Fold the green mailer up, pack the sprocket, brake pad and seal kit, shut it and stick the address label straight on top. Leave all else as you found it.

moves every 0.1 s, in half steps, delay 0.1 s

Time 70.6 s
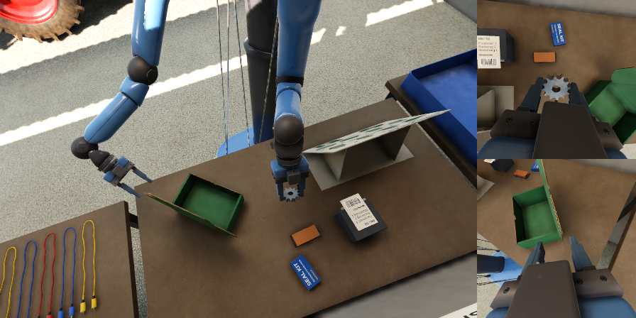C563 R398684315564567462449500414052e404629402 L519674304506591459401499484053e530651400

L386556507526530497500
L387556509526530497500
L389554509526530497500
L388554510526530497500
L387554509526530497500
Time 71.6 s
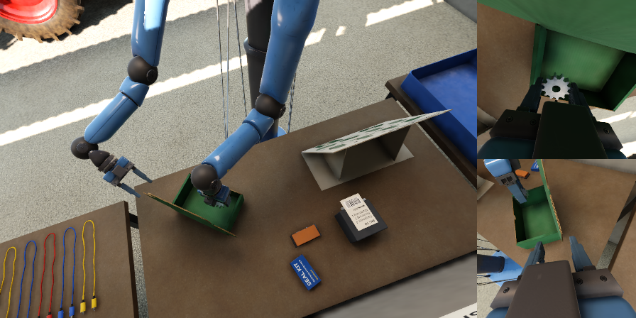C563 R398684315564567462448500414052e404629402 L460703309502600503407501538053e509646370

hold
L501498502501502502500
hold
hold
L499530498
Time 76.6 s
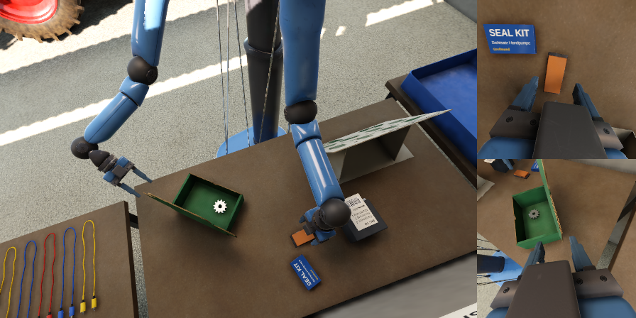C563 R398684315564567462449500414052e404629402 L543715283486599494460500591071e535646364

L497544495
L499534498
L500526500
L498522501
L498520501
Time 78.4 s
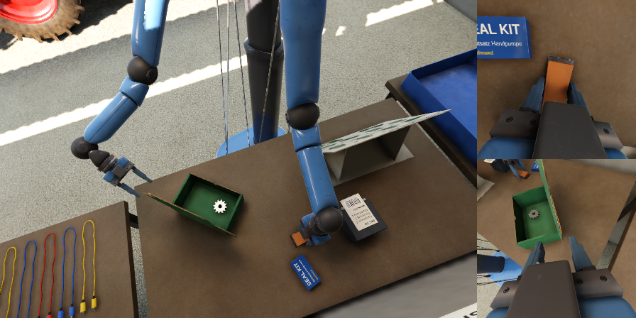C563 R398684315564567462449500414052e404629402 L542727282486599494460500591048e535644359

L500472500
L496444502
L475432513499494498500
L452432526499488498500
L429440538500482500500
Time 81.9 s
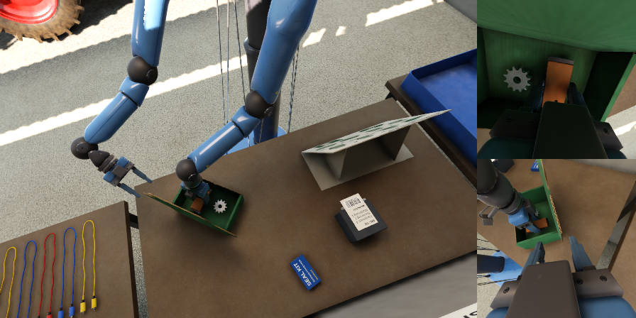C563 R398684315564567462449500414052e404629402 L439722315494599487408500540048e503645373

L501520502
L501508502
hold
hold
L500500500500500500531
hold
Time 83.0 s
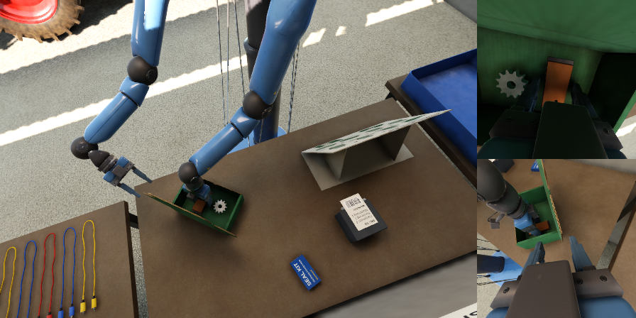C563 R398684315564567462449500414052e404629402 L439726315494599486408500540072e501644372

hold
L501492502
L500462500
L502428499
L506408499498498501500
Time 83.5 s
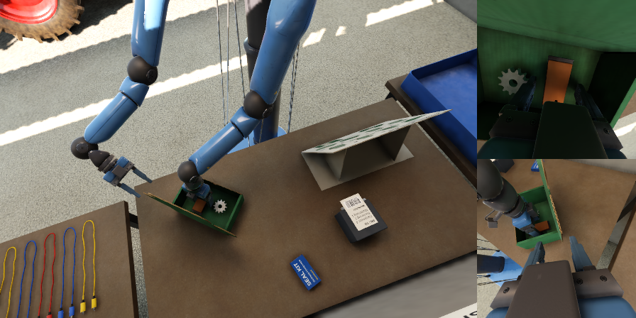C563 R398684315564567462449500414052e404629402 L439723315494599486408500540079e502645373

L516406496496498500500
L547430482485494501500
L580460466474490503500
L604480458465486503500
L613486453461486503500
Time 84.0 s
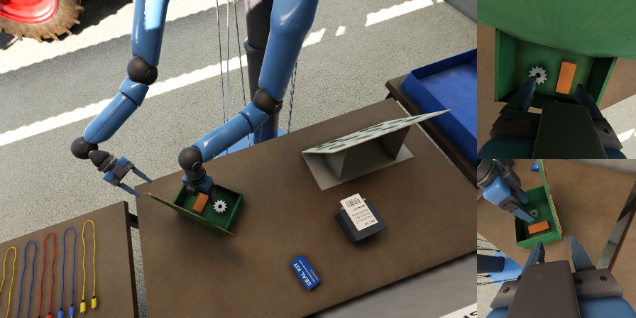C563 R398684315564566462449500414052e404629402 L449703311493597475406502535079e512649379

L616488454461486503500
L618488453462484505500
L617488451462484505500
L614490450463482504500
L609494446472478503500
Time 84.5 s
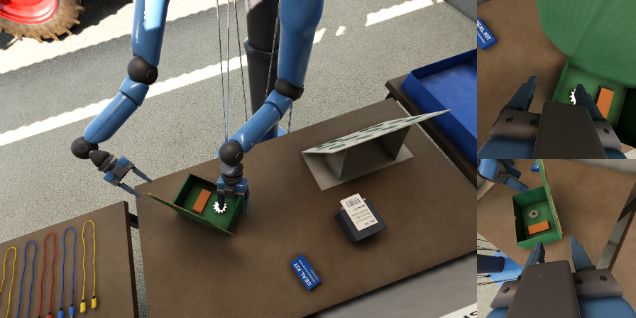C563 R398684315564567462449500414052e404629402 L480699298495582442402508520079e530651396

L607502441481474503500
R500500500 L603512434491468505500
L597518427501462506500
L593524423508458507500
L589528421514458509500
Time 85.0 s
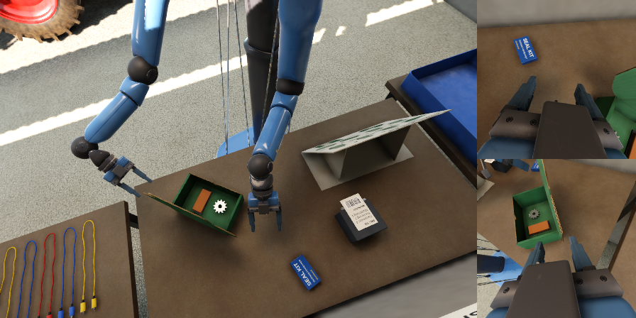C563 R398684315564567462449500414052e404629402 L508701281508573433400504492079e529651396

L589530421516456509500
L589530421516454509500
L587528421516454509500
L581524427516458509500
L550514457510474506500
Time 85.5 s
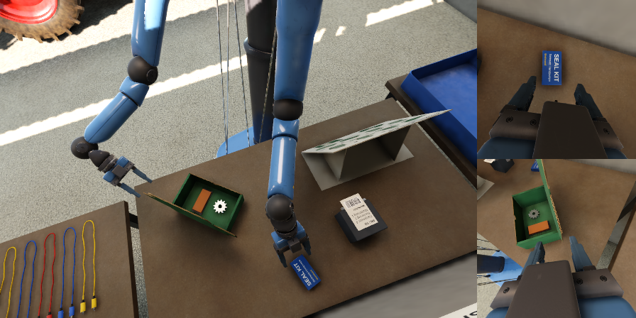C563 R398684315564567462448500414052e404629402 L534709257527584453414500450079e526644359

L516504487504492503500
hold
hold
hold
L500500500
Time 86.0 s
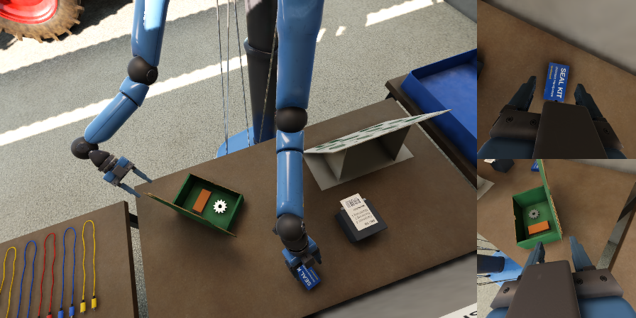C563 R398684315564567462449500414052e404629402 L538711253529586458417500444079e526643356

L501502497
L501502497
hold
hold
hold
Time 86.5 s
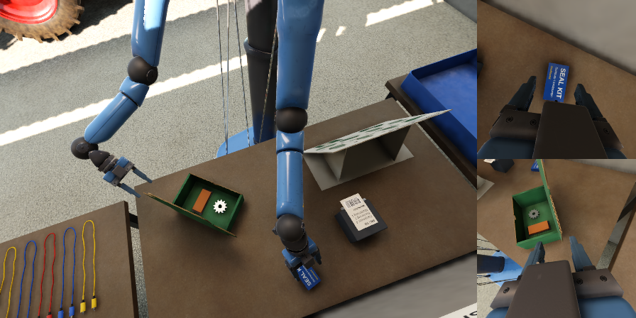C563 R398684315564567462449500414052e404629402 L538711253529586458417500444079e526642355

L500522496500500500492
L502544490500502500500
L503548489
L503542489500502500500
L503532494
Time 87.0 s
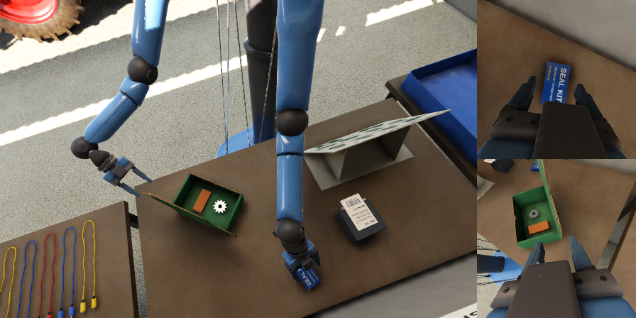C563 R398684315564567462449500414052e404629402 L539719251528586458417500444079e526639349

L501524497
L501522497
L502520499
L502512499
hold
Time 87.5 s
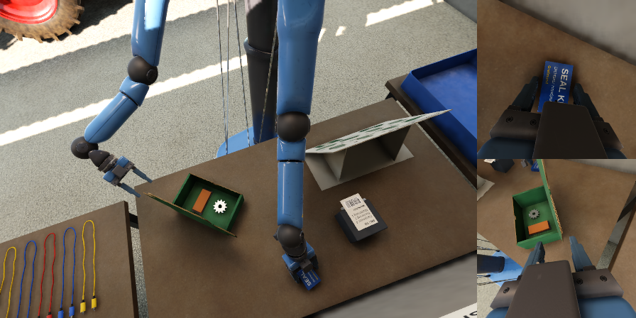C563 R398684315564567462449500414052e404629402 L539726250528586458417500445071e526636345

hold
hold
hold
hold
hold
L501498502
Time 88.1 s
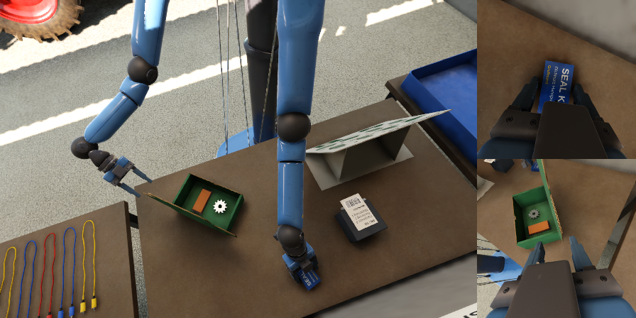C563 R398684315564567462449500414052e404629402 L539726250528586458417500445071e526636344

hold
hold
hold
L500498500500500500497
hold
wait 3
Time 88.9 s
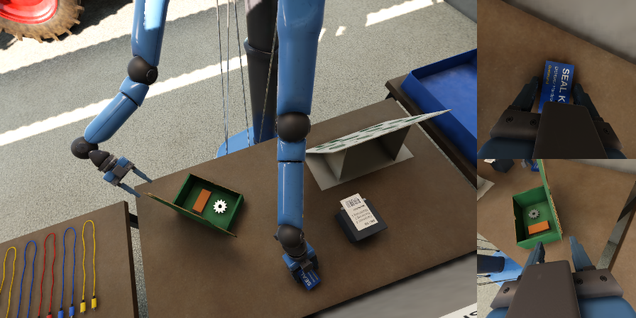C563 R398684315564567462449500414052e404629402 L539726250528586458417500445071e526636345

L500500500500500500497
hold
L500500500500500500497
hold
L500498500500500500497
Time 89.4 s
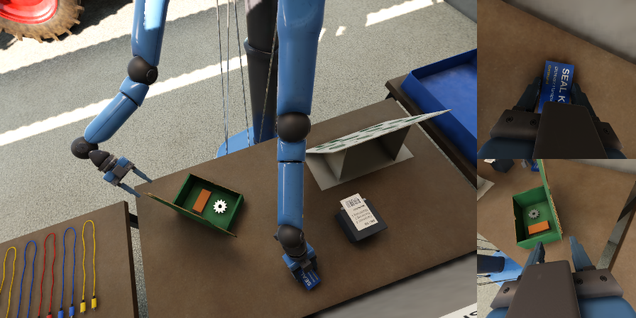C563 R398684315564567462449500414052e404629402 L539726250528586458417500445062e526636344

hold
L501500502500500500497
hold
L500500500500500500497
hold
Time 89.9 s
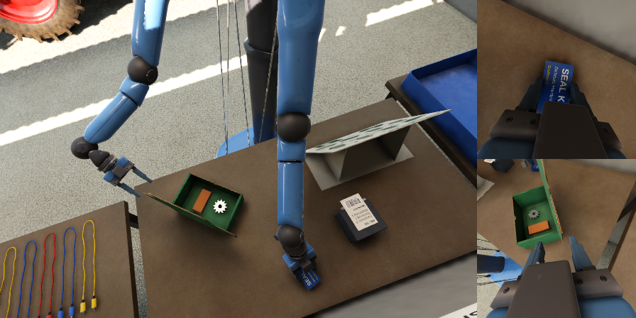C563 R398684315564567462449500414052e404629402 L539726250528586458417500445056e526636344

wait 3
L500472500
L496444505
L480436522498504501500
L461442541497510499500
L441452559496514497500
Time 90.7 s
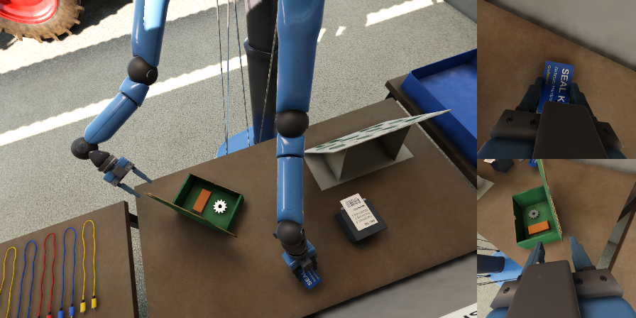C563 R398684315564567462449500414052e404629402 L537717252527586457416500446055e526641353

L429462570495516498500
L424468575495518498500
L423468576496518497500
L423468576496518497500
L423468576496518500500
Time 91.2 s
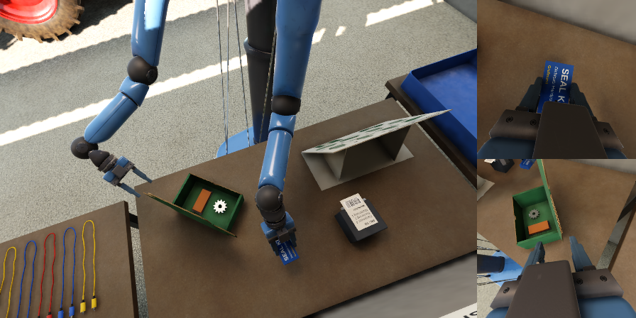C563 R398684315564567462449500414052e404629402 L519706270522584450409499459055e524650377

L423468576496518500500
L423468576495518498500
L421468577495518498500
L420468575496518500500
L422470574497518499500
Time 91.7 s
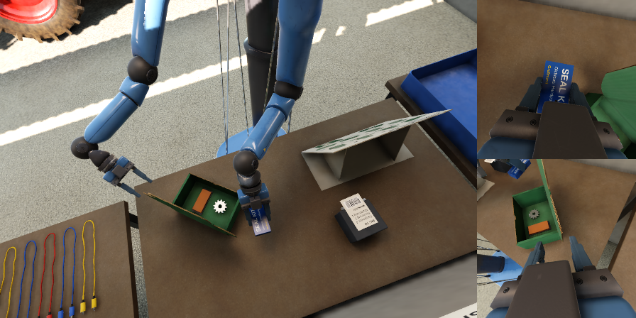C563 R398684315564567462449500414052e404629402 L498697291514581443403499475055e529651395

L420472570497520499500
L414482560497522499500
L410492548502524499500
L403506536504530500500
L399518523506534499500
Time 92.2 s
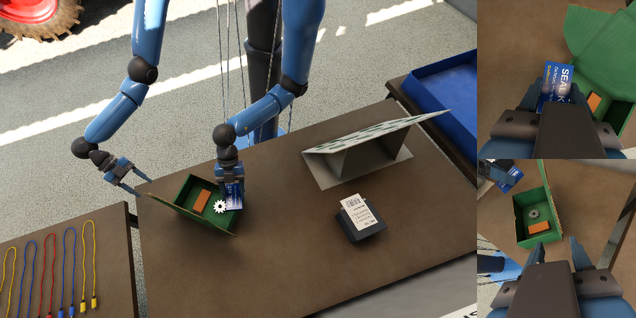C563 R398684315564567462449500414052e404629402 L475691309503580440400500495055e532651398

L394530509508536498500
L389538500511540499500
L388540499512542498500
L395538499512538498500
L436522500507524501500
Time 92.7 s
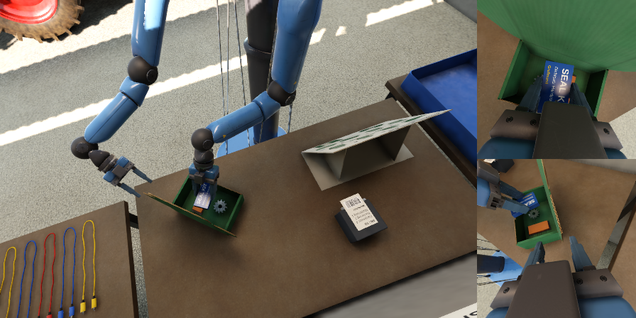C563 R398684315564567462449500414052e404629402 L443700312484585450406501533055e517650386

L478506501
L498500501
L503500501500500500500
L503506501
L500534500
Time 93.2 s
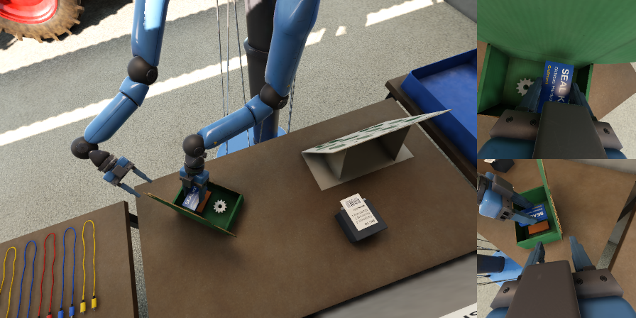C563 R398684315564567462449500414052e404629402 L438702312480586453408500539055e515650385

L497564499
L497572499
L498564501
L501546502
L503530501
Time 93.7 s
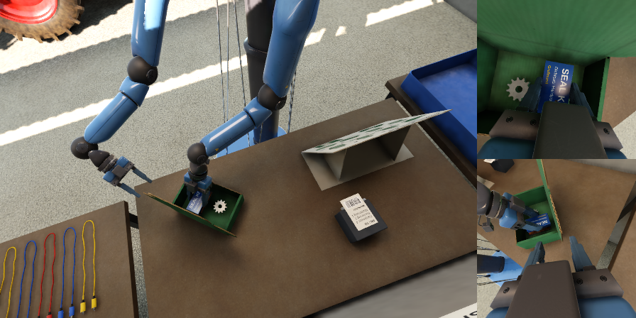C563 R398684315564567462449500414052e404629402 L438717312480586453408500539055e514649384

L501514502
hold
hold
hold
L500500500500500500510
hold
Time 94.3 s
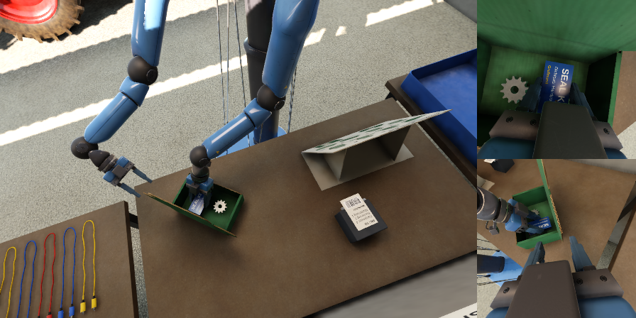C563 R398684315564567462449500414052e404629402 L438721312480586453408500539055e513649384

hold
hold
hold
hold
L500494500
L500464500
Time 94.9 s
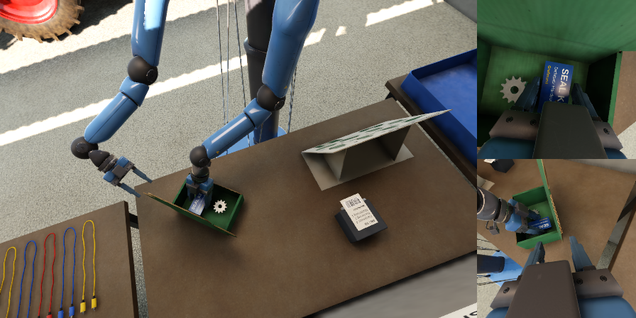C563 R398684315564567462449500414052e404629402 L438721312480586453408500539065e513649384

L503432501
L512416496500504500500
L525418491501510502500
L552442479501522502500
L578468467500536504500
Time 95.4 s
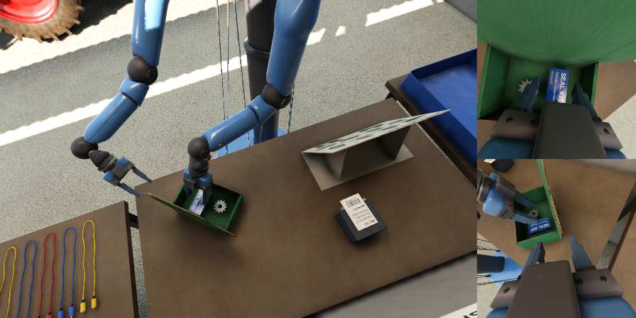C563 R398684315564567462449500414052e404629402 L441703311476586455411499545065e517650386

L595482461498542505500
L599484461498544505500
L600484462500546504500
L600484462498546505500
L597486461498546505500
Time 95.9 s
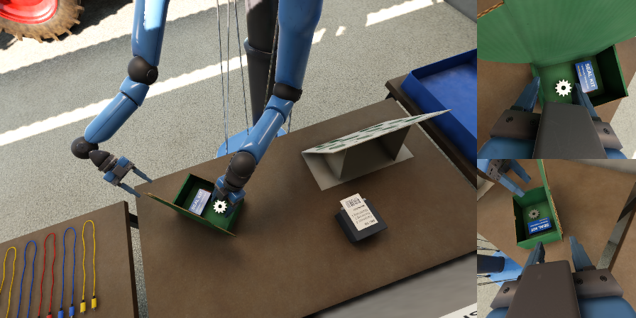C563 R398684315564567462449500414052e404629402 L468697300456584469436495576065e527651391

L598486463500546504500
L600484462500546504500
L600484462500544504500
L589482463499544507500
L569480463500546509500
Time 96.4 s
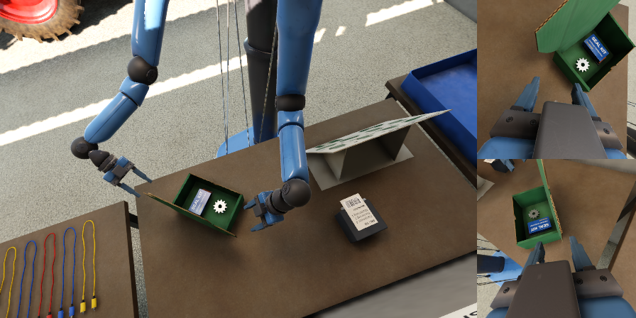C563 R398684315564567462449500414052e404629402 L497692288440580493478492597065e529649373

L523476463496546514500
L476472463492546518500
L435466462492546523500
L415464464491542525500
L441478479495526516500
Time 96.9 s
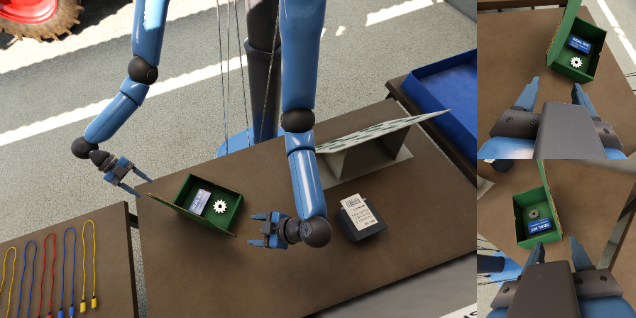C563 R398684315564567462449500414052e404629402 L491685279429569515518498598065e531641353

L478492493
hold
hold
hold
hold
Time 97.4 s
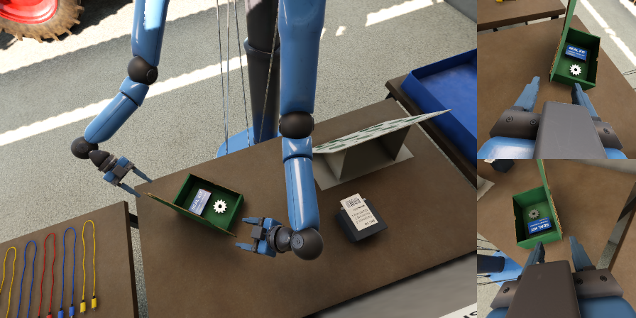C563 R398684315564567462449500414052e404629402 L486683277428566519526500597065e529637346

hold
L499502498
hold
hold
hold
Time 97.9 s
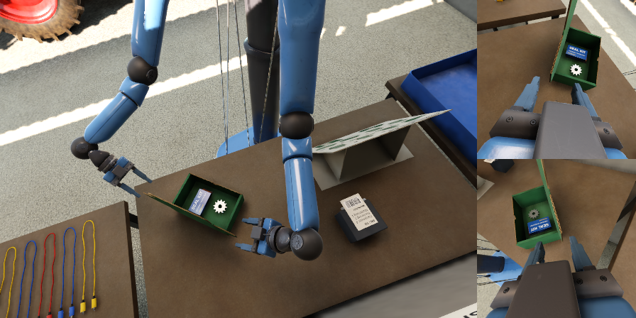C563 R398684315564567462449500414052e404629402 L486684277428566519525500597065e529637346

R512512493 L487512505
R525526487 L472526508
R529530482 L468532508
R525528484 L470528507
R516516491 L482516505
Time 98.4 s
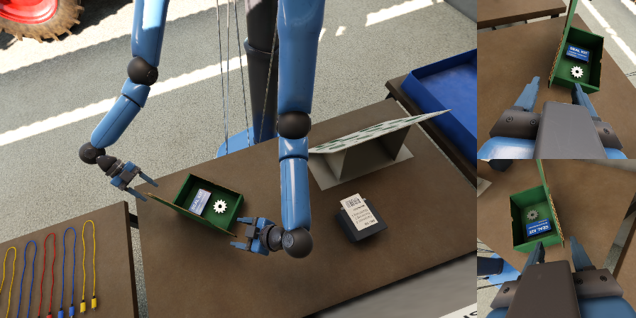C563 R403690311564567462449500414052e405627399 L480690279428566519526500597065e526638346

R505504497 L495504503498500501500
R503498501500500500500
R501498502
hold
hold
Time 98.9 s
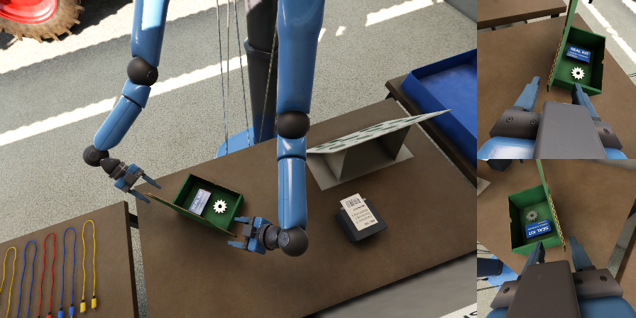C563 R404690311564567462449500414052e406627399 L479690279427566519526500597065e526638347

R500500500500500500460 L500500500500500500460
R500500500500500500460 L500500500500500500460
R500498500500500500460 L500498500500500500460
hold
R501500502500500500467 L500498500500500500460
R501500502 L500500500500500500468
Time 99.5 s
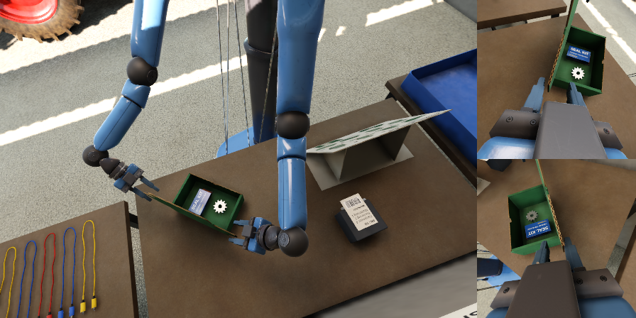C563 R404690311564567462449500414025e405627399 L479690279427566519525500597038e526638347

hold
hold
hold
R500500500500500500497
R504500503500510500500 L501500506500492500497
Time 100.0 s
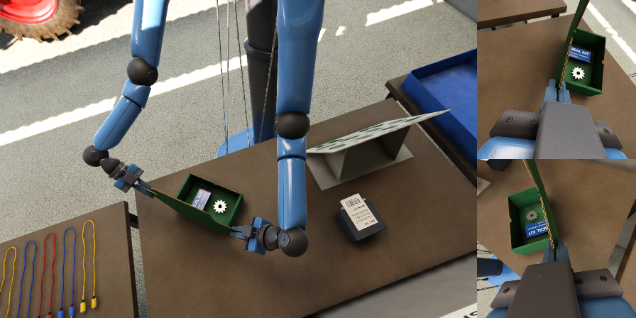C563 R404690311564567462449500414006e405627399 L479690279427566519525500597007e526638347

R509500509500528500500 L500500513500474500500
R515500515500538500500 L500500521500460500500
R521500518500546500500 L499500528500452500500
R526500518500554500500 L495500530500446500500
R526500515500560500500 L493500529500442500500
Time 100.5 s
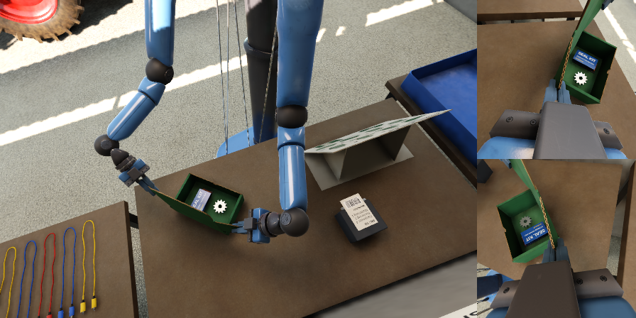C563 R406691314552567446428500431006e415640414 L480691282425566499499500600006e527646363

R527500513500560500500 L490500528500440500500
R528502510497560499500 L487502527498440501500
R529502507497560499500 L484502525496440502500
R528504505496558500500 L484504525497442504500
R527504504494554501500 L483504523496444505500
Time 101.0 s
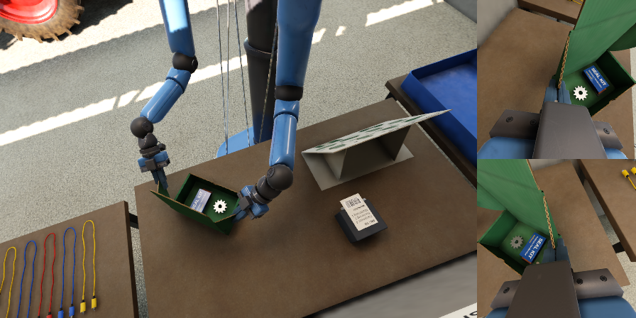C563 R413691317515566427402500480006e431649435 L477690290437566459446501584006e528651392

R526506502491550500500 L485506519494450506500
R523506501488544499500 L486506516492458506500
R521508500488538502500 L485508515490462507500
R521508500488534502500 L487508514489464508500
R519510501485530501500 L489510513487468509500
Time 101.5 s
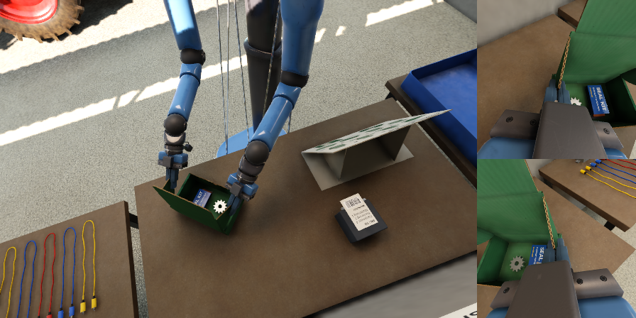C563 R419692319480559422403499525006e437651444 L474692295459560431415501552006e535650406

R515512503483528502500 L490512515487472509500
R514512504484524504500 L491512514485476510500
R510514506482514505500 L496512509482486509500
R506514506480504506500 L499514507481496510500
R504516507481500508500 L502516508480500509500
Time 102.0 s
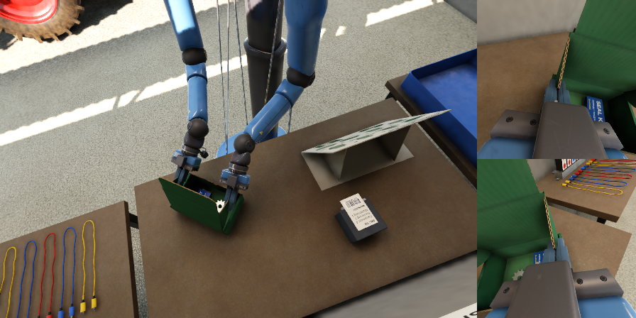C563 R423694320460545420411502546006e438651444 L472694299472545415405499531006e540650407

R502518508481500508500 L502518508481500508500
R502518508481500508500 L502518508481500508500
R502520508481500508500 L502518508481500508500
R501520506481500508500 L501520506481502508500
R500520504482500509500 L502520504479502507500
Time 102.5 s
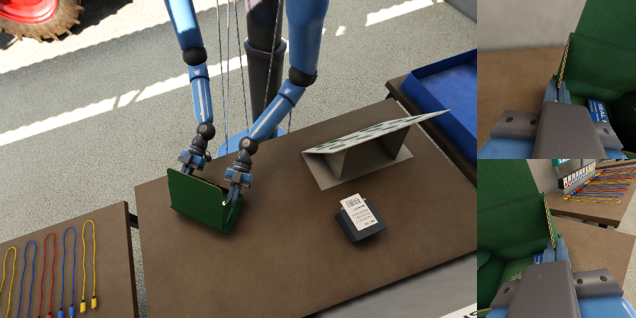C563 R424698322457526414411504546006e438651446 L473698301469526408405497531006e541649408

R500520504481498510500 L502518504479502507500
R500518504480498509500 L500518504481502508500
R501514502487498505500 L499514503487502505500
R500508500 L498506501
L500502500498500501500
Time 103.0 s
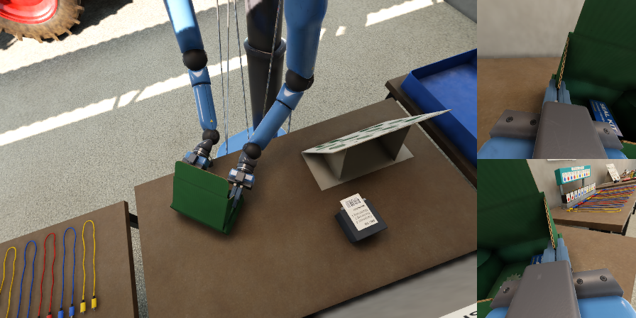C563 R425702324457506410410505543006e440650440 L474702303466506406406496534006e538650404

L500500500500500500500
R498502501500502500540
R502500508500502500540
R510500522500500500540
R512486535505498504536
